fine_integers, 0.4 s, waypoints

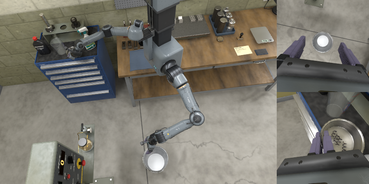R 653 -639 1063, 40 -67 -62, -69 -67 28, 10. L 434 474 852, 37 -7 -92, -38 -92 -8, 94. Base. Camera 552 844 2495, -17 -46 -87, -87 49 -9
65285,-63926,106305,22788,-8002,8948,1004,43383,47383,85221,-30166,6134,-6095,9400,0,0,0

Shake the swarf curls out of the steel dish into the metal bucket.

66912,-54328,104092,24078,-5307,9942,0,43386,47339,85205,-30168,6134,-6100,9400,-1,-1,-1
